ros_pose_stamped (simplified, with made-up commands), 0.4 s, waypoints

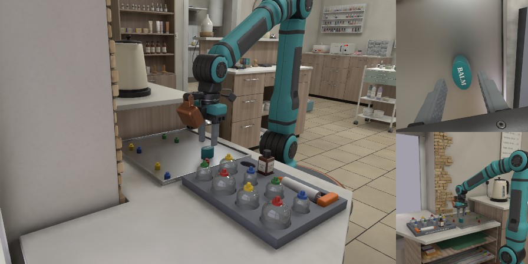R 509 200 786, 0 0 -100, -33 95 0, 45. Camera 903 1016 1096, -38 -87 -30, -92 40 2
pose: {position: {x: 0.5092, y: 0.2000, z: 0.7862}, orientation: {x: -0.165, y: 0.986, z: 0.002, w: 0.000}}
gripper: {position: 0.0451}

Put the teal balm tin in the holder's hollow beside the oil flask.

pose: {position: {x: 0.5091, y: 0.1995, z: 0.7582}, orientation: {x: -0.156, y: 0.988, z: 0.001, w: 0.000}}
